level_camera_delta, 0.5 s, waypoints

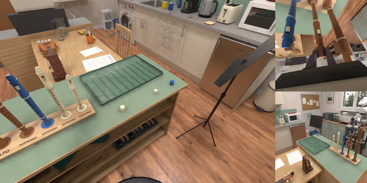R -555 279 351, -61 72 34, -48 0 -88, 28. Base. Camera 645, 0 69 73, 100 0 0

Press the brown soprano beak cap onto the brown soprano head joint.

R498510503500501501472
